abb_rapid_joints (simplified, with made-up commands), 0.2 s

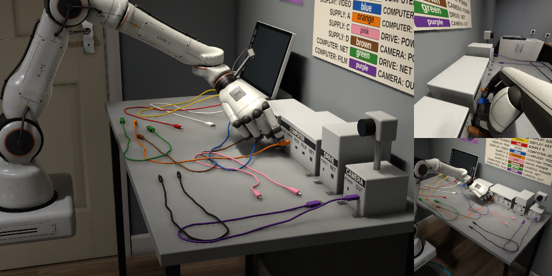R joints -7 19 101 -79 62 130, 736 -86 835, 55 -8 -83, -4 -100 7, 5, tips 22 48 154, 25 84 157, 9 65 88, -14 62 80, -31 60 72. Torso joints 290. Base. Camera 186 -1503 1327, 23 92 -31, 97 -24 -1
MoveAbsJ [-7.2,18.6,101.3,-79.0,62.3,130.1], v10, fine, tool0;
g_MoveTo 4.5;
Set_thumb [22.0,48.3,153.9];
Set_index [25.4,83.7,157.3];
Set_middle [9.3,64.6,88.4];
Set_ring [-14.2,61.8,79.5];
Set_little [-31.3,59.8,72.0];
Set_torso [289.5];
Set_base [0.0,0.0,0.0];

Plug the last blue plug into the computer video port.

MoveAbsJ [-7.2,19.0,100.9,-79.0,62.2,129.9], v10, fine, tool0;
g_MoveTo 0.0;
Set_thumb [27.0,69.9,144.4];
Set_index [29.7,61.8,144.9];
Set_middle [9.3,64.6,88.5];
Set_ring [-14.3,61.8,79.4];
Set_little [-30.7,59.8,71.8];
Set_base [0.1,0.0,0.0];
